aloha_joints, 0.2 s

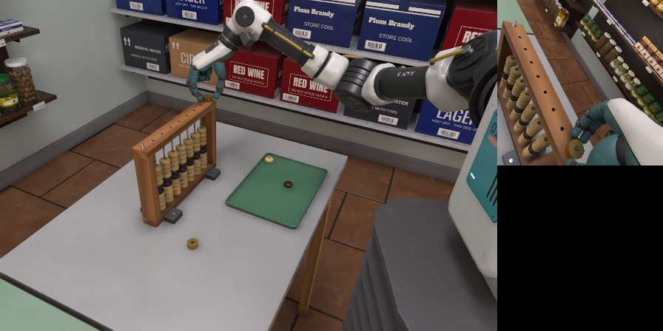R joints 33 56 81 66 -82 -20, 507 -543 231, 0 1 -100, 97 25 0, 27, tips 15 26 124, 24 68 125, 7 68 126, -10 41 66, -21 39 59. Torso joints 370. Base. Camera 340 381 650, 4 -82 -57, -100 -8 4
[0.577, 0.985, 1.422, 1.153, -1.431, -0.345, 0.28, 0.015, 0.026, 0.124, 0.024, 0.068, 0.125, 0.007, 0.068, 0.126, -0.010, 0.041, 0.066, -0.021, 0.039, 0.059, 0.370, 0.000, 0.000, 0.000]

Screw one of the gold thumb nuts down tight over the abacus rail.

[0.571, 0.987, 1.424, 1.154, -1.427, -0.341, 0.28, 0.015, 0.026, 0.124, 0.024, 0.068, 0.125, 0.007, 0.068, 0.125, -0.010, 0.041, 0.066, -0.021, 0.039, 0.059, 0.370, 0.000, 0.000, 0.000]
